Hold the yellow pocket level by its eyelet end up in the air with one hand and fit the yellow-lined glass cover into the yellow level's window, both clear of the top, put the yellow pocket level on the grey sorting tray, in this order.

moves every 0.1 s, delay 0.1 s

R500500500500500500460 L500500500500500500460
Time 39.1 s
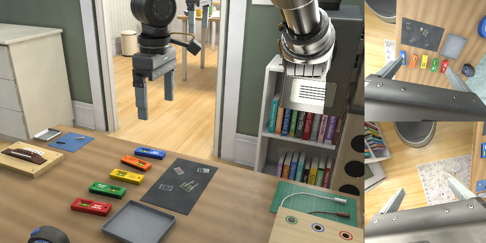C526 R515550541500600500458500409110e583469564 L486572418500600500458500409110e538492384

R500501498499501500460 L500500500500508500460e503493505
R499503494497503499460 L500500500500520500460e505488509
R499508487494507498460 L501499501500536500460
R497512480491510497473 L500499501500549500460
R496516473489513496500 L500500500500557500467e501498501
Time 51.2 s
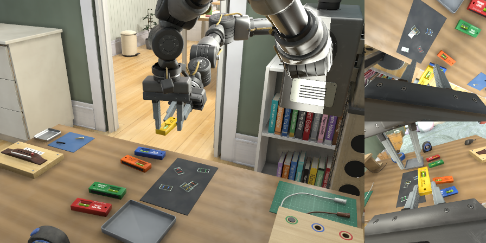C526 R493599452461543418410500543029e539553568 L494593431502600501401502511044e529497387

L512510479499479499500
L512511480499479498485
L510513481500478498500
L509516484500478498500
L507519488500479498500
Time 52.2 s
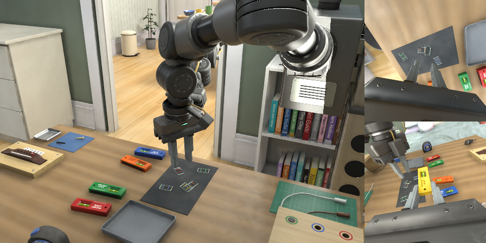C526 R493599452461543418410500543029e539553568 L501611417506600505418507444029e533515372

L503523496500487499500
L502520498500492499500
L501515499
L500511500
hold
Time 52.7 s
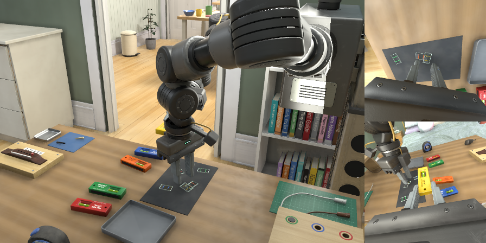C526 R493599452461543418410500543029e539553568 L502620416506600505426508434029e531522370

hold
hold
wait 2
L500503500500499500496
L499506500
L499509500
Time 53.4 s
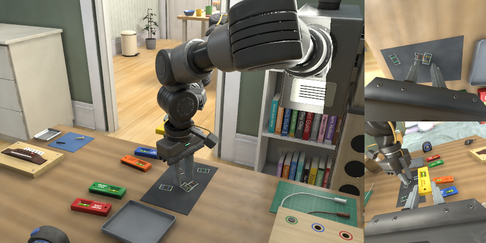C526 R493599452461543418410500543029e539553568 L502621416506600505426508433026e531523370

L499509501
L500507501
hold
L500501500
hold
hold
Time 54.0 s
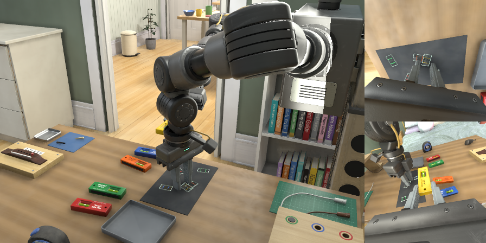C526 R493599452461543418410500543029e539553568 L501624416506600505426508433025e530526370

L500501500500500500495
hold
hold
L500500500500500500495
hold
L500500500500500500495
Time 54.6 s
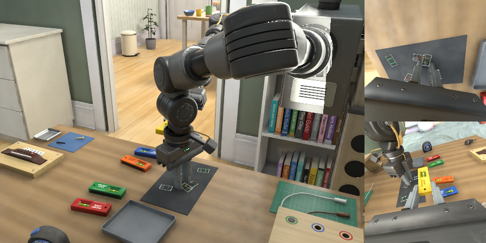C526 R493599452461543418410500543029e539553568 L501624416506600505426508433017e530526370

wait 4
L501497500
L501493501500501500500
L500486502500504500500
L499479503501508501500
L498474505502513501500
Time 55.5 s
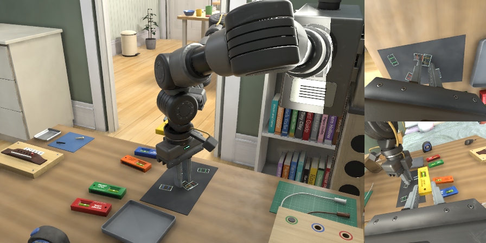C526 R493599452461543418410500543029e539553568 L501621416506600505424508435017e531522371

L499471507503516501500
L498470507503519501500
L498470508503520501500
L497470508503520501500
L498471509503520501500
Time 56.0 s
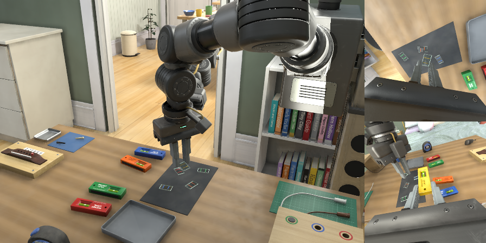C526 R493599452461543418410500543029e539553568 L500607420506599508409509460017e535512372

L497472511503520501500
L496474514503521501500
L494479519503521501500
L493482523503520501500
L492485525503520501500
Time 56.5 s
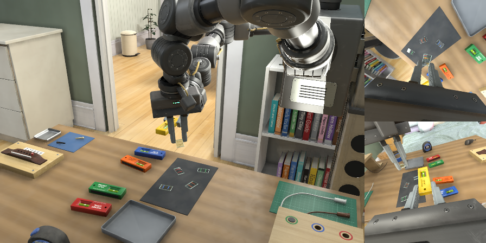C526 R493599452461543418410500543029e539553568 L498595426507599511401508494017e534504378

L492486526503520502500
L491490527504521502500
L491494527504520502500
L490501526503519501500
L491505525503517501500
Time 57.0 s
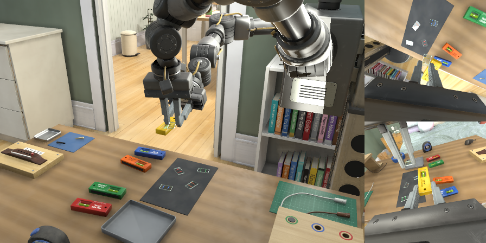C526 R493599452461543418410500543029e539553568 L494590439509599513404505528017e527498388

L493507521502514501500
L496507516502509501500
L499505509
L501504504
L501502501
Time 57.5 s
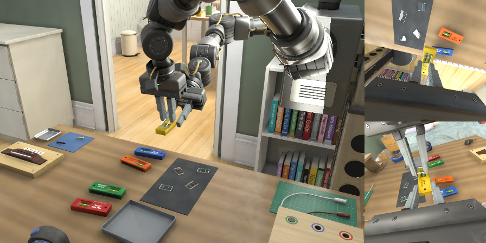C526 R493599452461543418410500543029e539553568 L491593447510599514410503543017e522497393

L501501500500500500500
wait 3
L499501500
L499502500500501501500
L499503501
L499504501
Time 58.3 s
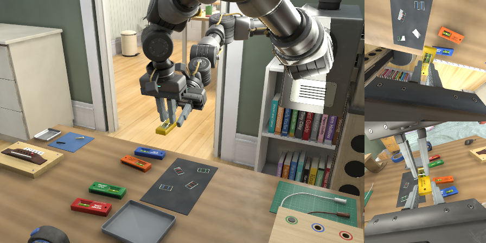C526 R493599452461543418410500543029e539553568 L491594447510599514410503544017e521498393

hold
L498501500
L498500500500500501500
L499501500500500503500
L499501499501499505500
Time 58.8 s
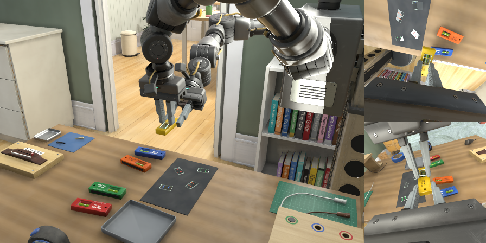C526 R493599452461543418410500543029e539553568 L491595447509599514410502544017e521498393

L500501499502499507500
L500500499501499506500
L500501499499499505500
hold
L500501500498500501500
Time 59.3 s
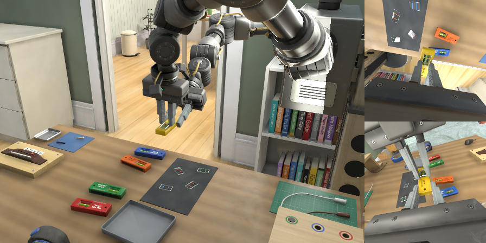C526 R493599452461543419410500543029e539553567 L491596446500599515410494543017e523499390

hold
hold
hold
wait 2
L500500500500500500510
L500500500500500500507
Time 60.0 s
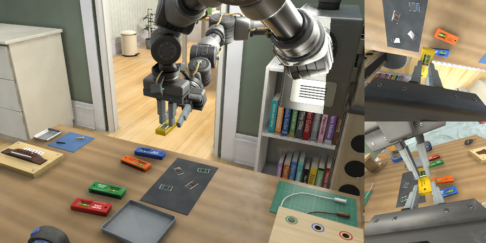C526 R493599452461543419410500543029e539553567 L491596446500599514410494543017e523499390

hold
hold
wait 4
L499498500499500500500
L496497499497500500500
L491498499492500500500
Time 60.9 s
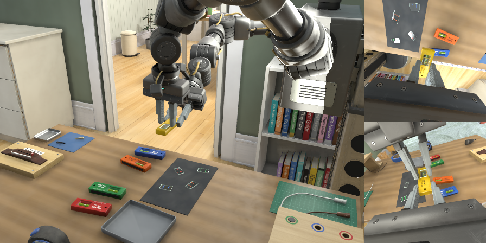C526 R493599452461543418410500543029e539553568 L490595446500599513410494543024e522498392

L487500499489500500500
L489503500491500499500
L493505501495500500500
L498505500
L500504499
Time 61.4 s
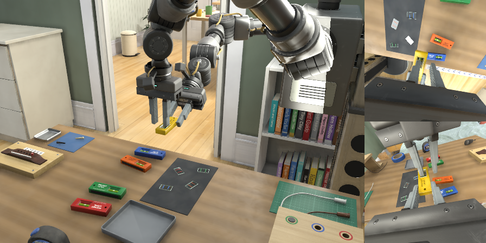C526 R493599453461543418410500543029e539553568 L486596446500600501410500543024e517494402

hold
hold
hold
L500499500
L501496500500500500518
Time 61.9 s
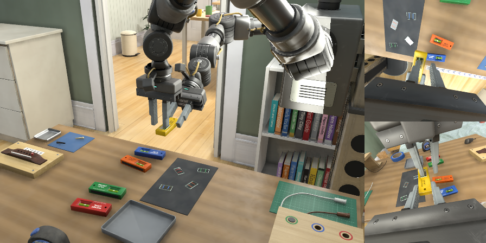C526 R493599452461544419410500543029e538553567 L486596446500600500410500543024e517494402

L504495500
L507495500
L510497499
L510499499
L508504499
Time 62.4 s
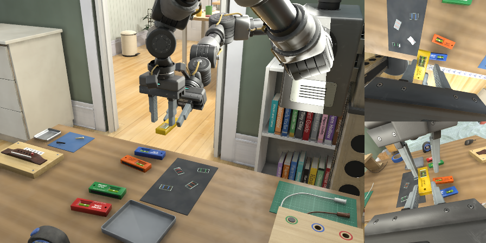C526 R493599452461543418410500543029e539553568 L489595446500600500410500543042e519493401

L505508500
L503509501
L501508500
L500505500
hold
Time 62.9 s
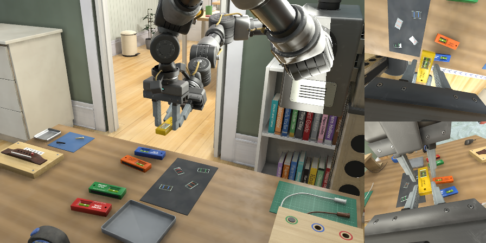C526 R493599452461543418410500543029e539553568 L490598445500600500410500543042e518494401

hold
L500499500500500500460
L500499500500500500460
L500500500500500500461
hold
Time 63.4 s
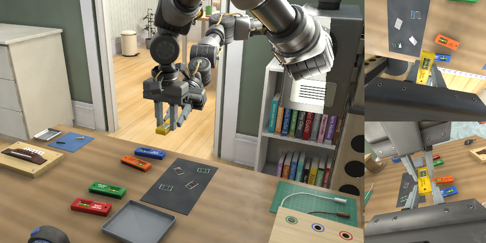C526 R493599452461543418410500543029e539553568 L490599445500600501410500543029e518494400

hold
hold
R500499500500499500521
hold
hold
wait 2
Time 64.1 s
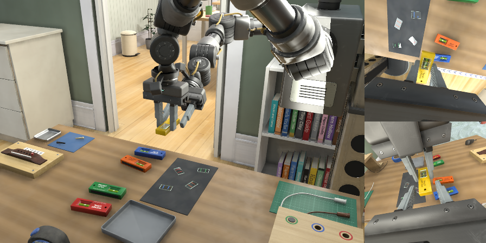C526 R493599452462543418409500542050e539553568 L490599445500600500410500543029e518494401

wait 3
R502498505 L499499496
R505495510 L497500491500499500500
R509490519 L494501481500496500500
R513486526 L491503472500493500500
R514484531 L491506463500488500500
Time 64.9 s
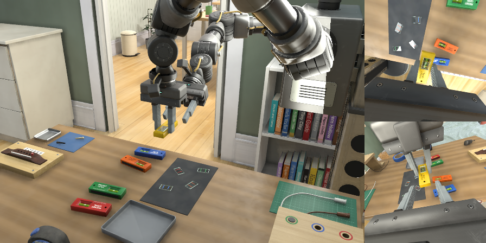C526 R496595459462543418409500542050e539550575 L488599439500600501408500539029e520497396

R514485530500500500500 L492508458500483500500
R511488524 L494510455499480500500
R508492516 L495510455499479500500
R504495508e502493508 L495511454499479500500
Re501495503 L494511454499478500500
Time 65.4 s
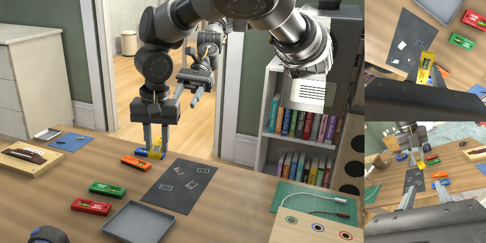C526 R501590469462543418409500542050e541546586 L485604418500600501400500509029e527505382

L494511454499478500500
L494510454499478500500
L494510455499479501500
L494510454499479501500
L494512456499479500500
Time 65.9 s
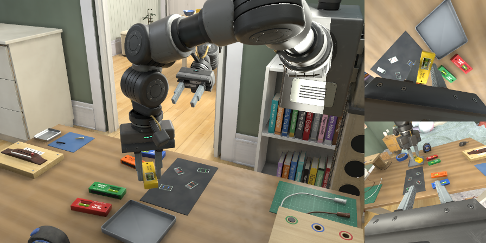C526 R501590469462543418409500542050e541545586 L482609396500600500404500474029e533514373

L494514459499479500500
L495516464499481500500
L496516470499484500500
L498514478500488500500
L499509486500492500500
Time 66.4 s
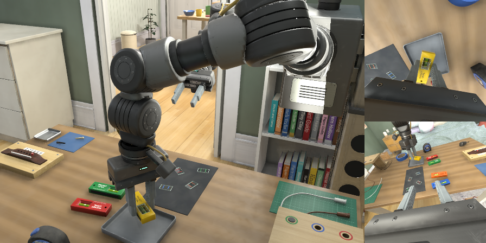C526 R501590469462543418409500542050e541545586 L479616380501600500415501447029e534521369

L499505493
L499501497499498501500
hold
hold
hold
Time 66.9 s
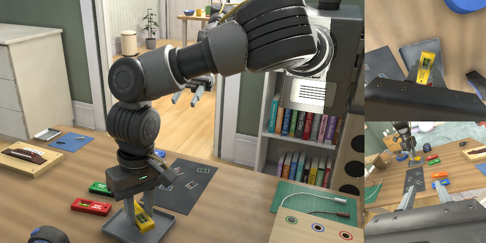C526 R501590469462543418409500542050e541545586 L479618378500600500418499443029e534522369

hold
L500502501
L501505502
L501508502
L500510501
L500510500
L500509500
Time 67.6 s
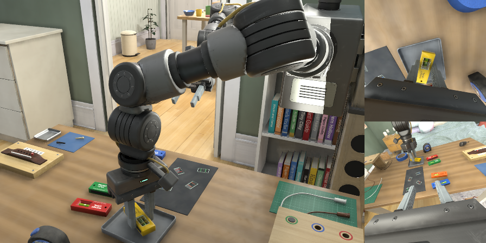C526 R501590469462543418409500542050e541545586 L479621378500600500418500443029e534524368

L500506500
L500504501
L500502501
hold
hold
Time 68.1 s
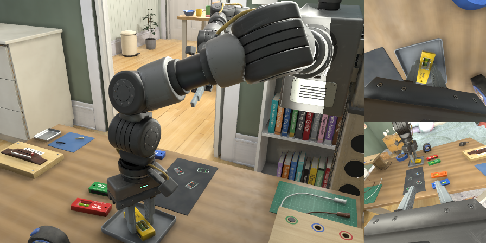C526 R501590469462543418409500542050e541545586 L479623379499600500418499443029e533526368

L500502500500500499510
L501502500500500499509
hold
hold
L500497500
L500492500e500491503
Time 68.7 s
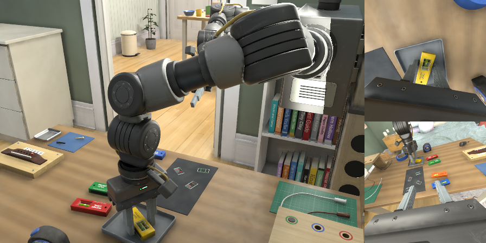C526 R501590469462543418409500542050e541545586 L479624378500600500418500443038e533526368

L501483502500500500512
L503472505
L504462509
L505456512
L506459513
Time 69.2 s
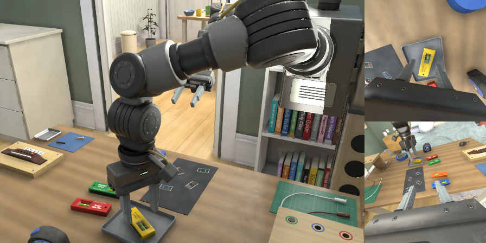C526 R501590469462543418409500542050e541545586 L480612381500600500418500443050e536516370

L505468511
L504482506500500500500
L501492502
hold
hold
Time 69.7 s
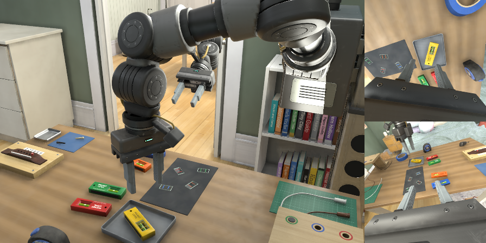C526 R501590469462543418409500542050e541545586 L482601384500600500418500443050e539510371

hold
hold
hold
hold
hold
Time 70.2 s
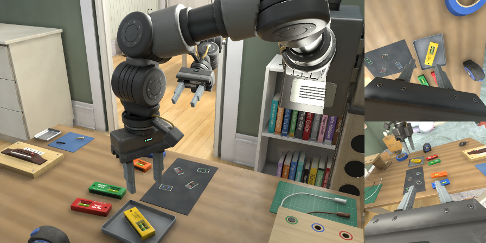C526 R501590469462543418409500542050e541545586 L482601384500600500418500443050e539510371

hold
hold
hold
hold
hold
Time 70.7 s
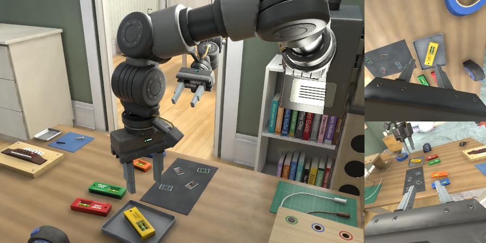C526 R501590469462543418409500542050e541545586 L482601384500600500418500443050e539510371

done
